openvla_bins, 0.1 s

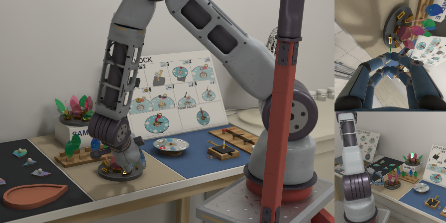R -89 140 1569, 21 40 89, -26 -86 45, 0, tips 18 -4 146, 18 7 146, -18 4 146, -18 -6 145. Base. Camera 1516, 4 -95 -30

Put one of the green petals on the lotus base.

128 128 128 128 128 128 0 128 128 128 128 128 128 128 128 128 128 128 128 128 128 128
